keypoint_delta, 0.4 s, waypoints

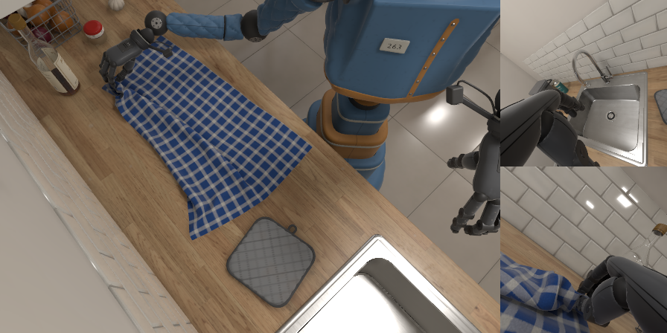R -422 951 682, -43 84 -34, -66 -54 -52, 0, tips 18 45 120, 25 59 125, 6 60 125, -13 53 121. L 364 604 196, 0 100 0, 6 0 100, 96, tips 17 13 122, 29 -106 123, 6 -107 125, -18 -107 121. Camera 990, 0 92 38, 100 0 0

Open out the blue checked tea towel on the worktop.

R500500500511509509488490491t499483504i500504500m500502500r499509500 L500500500
